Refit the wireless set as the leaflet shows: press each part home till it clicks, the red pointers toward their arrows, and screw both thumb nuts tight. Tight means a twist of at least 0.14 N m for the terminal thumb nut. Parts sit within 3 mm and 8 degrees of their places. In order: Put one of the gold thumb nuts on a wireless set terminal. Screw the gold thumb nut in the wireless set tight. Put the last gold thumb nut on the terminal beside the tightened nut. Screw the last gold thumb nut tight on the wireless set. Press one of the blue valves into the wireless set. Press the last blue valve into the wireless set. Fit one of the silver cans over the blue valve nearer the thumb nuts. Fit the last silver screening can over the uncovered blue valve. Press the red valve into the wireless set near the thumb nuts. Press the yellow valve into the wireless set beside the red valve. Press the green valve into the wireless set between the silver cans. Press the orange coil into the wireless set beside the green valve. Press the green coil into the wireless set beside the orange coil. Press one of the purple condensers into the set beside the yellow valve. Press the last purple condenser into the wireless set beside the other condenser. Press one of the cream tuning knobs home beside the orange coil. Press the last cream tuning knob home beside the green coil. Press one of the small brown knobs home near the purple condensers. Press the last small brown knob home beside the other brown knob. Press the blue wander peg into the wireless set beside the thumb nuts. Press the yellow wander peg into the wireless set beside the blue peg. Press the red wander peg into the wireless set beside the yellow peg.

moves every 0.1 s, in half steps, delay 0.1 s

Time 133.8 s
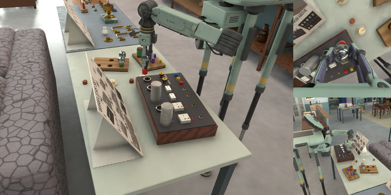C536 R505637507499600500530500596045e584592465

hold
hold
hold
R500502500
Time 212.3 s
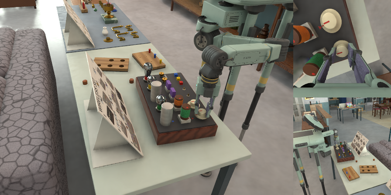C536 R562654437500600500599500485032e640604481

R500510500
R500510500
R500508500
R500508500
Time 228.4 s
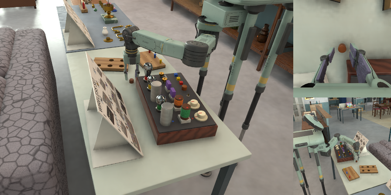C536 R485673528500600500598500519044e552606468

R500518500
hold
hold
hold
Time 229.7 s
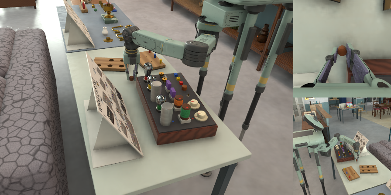C536 R485669528500600500598500519024e552605468

R503388497
R510384492
R531388477
R552390460
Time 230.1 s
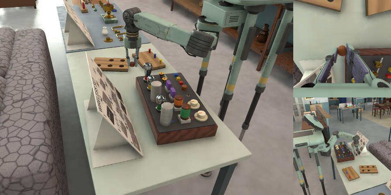C536 R486645527500600500598500519024e555594470

R573402443
R588420432
R596452424
R596482424
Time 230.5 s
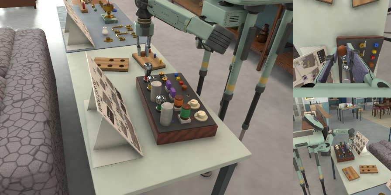C536 R502626515499600500598501519024e573588468

R596500424e627510498
R594508425e634504510
R596526426e639506522
R596548426e640512533
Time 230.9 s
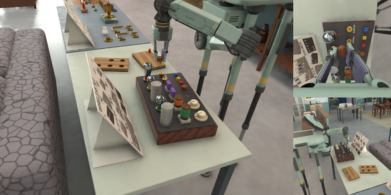C536 R522627499499600500598501519024e599591467

R594568425e633526537
R595582428e625534545
R593588429e617538551
R588582434e598544551
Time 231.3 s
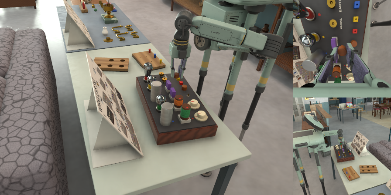C536 R544644482500600501598500519024e633599477

R565558451
R542538467
R519518482
hold
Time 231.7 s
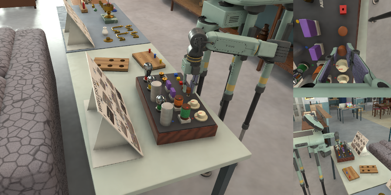C536 R554653475500600501598500519024e643605482

hold
hold
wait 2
R502502501
R502506501
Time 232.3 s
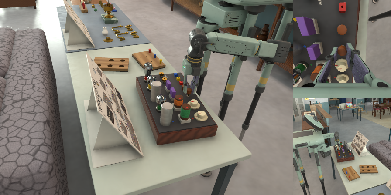C536 R554653475500600500598500519024e643606482

R502510501
R500512500
R500512500
R499510502
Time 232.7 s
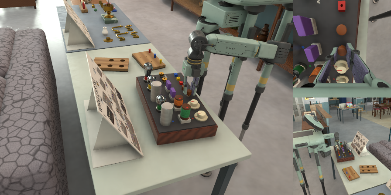C536 R555655475500600500598500519024e644607483

R500512500
R500512500
R500512500
R500510500
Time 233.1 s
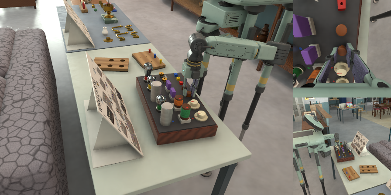C536 R555657475500600500598500519024e644608482

R500504500
R500500500
R500498500
hold
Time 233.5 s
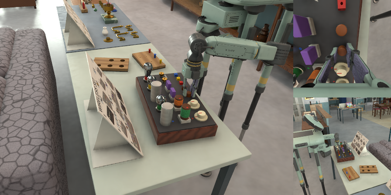C536 R555657475500600500598500519024e644608482

hold
R500498500500500500514
R500498500500500500510
hold
hold
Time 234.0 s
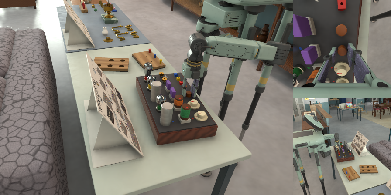C536 R555657475500600500598500519034e644608482

R500492500
R500474500
R496458507498500501500
R488456522
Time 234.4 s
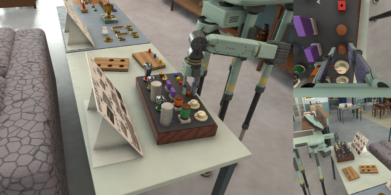C536 R554654475500600500598500520034e644607482

R475466547500500500503
R458484580
R444496605
R435502622500500500495e416446464
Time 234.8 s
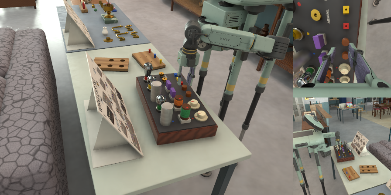C536 R546648490500600499598500519037e635599478

R432502627e398436465
R434502627502500501500e375462455
R435502622e359482455
R435502622e339498458
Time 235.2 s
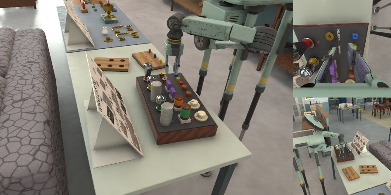C536 R533648516500600499598500519032e610589470

R443506607e343512469
R459510578e379522481
R476512545e427514493
R489508520e471506499
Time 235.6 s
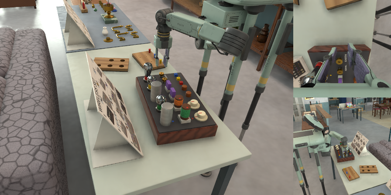C536 R524650532500600499598500519032e587590466

hold
hold
hold
B498499500
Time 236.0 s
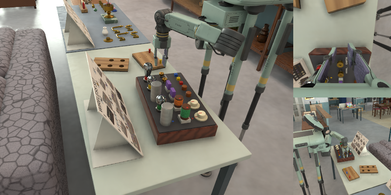C536 R523650533500600499598500520032e583591466

B489493500
B475484500
B462476501
B455472501
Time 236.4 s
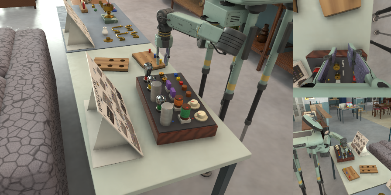C536 R528651539500600500598500520032e586591470

B458474500
B466479500
B479487500
hold
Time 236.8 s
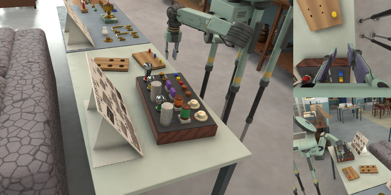C536 R541650555500600499598501520032e601591488

hold
hold
hold
R501498502
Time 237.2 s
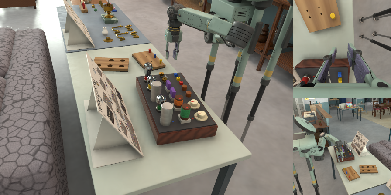C536 R540650555500600499598500520032e601591488

hold
hold
R492490516
R479482540e438496506
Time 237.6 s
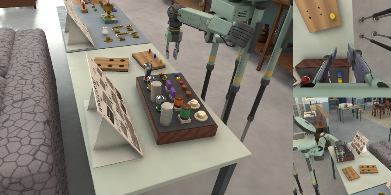C536 R540650556500600500598500520032e599590488

R462480573e386496517
R447488600e345506531
R438500616e334496556
R437514622e335512570
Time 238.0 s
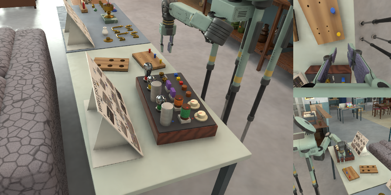C536 R532647572500600499598500520032e579590491

R443538607e361524571
R453560591502500501500e395524561
R470562558
R487544526
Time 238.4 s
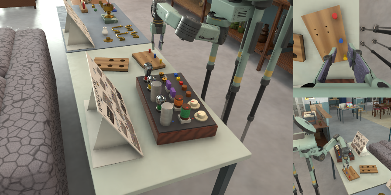C536 R521656593501600499598499520032e549593506

R497524505
hold
hold
hold
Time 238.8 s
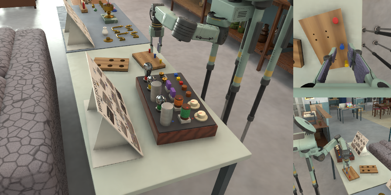C536 R520660595500600499598500520032e546595509

hold
hold
R498500499
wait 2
R501500498
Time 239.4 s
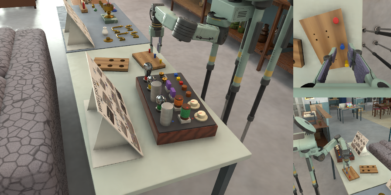C536 R519660595500600500598500520032e546595509

hold
hold
R500504500
R499510502
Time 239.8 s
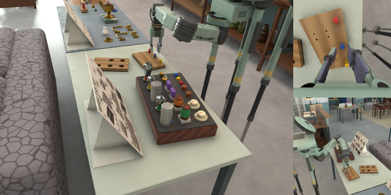C536 R519660594500600500598500520032e546595508

R501528502
R502544501
R500544500
R500532500500500500474
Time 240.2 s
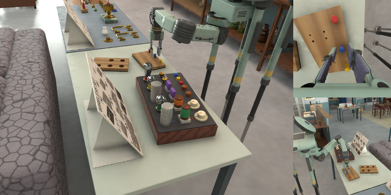C536 R520667594500600499598500520032e545597508

R500518500
hold
hold
hold
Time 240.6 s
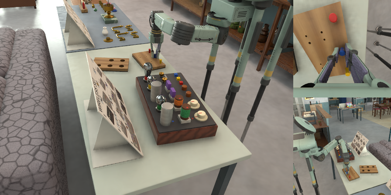C536 R520670595500600499598500520014e544599508

hold
hold
hold
hold
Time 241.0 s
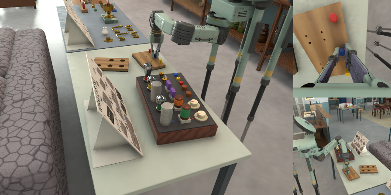C536 R520670595500600499598500520013e544599508

hold
R500484500
R500464500
R501436496
R503416488
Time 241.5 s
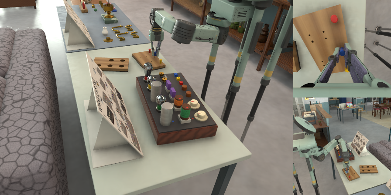C536 R520663594500600500598500520013e546596508

R512406462
R522408433
R531432405
R538456388
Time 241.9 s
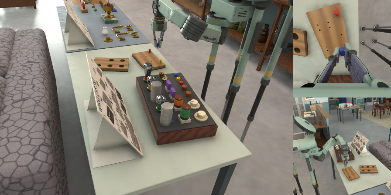C536 R524645582499600500598501520013e560591499

R540482380
R540496380
R540500378e638524454
R540500378e644512470
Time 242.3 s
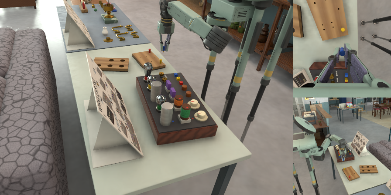C536 R531642560500600500598500520013e579597489

R541500376e649502485
R538504378e643496500
R538516380e634500509
R537528392e607520510
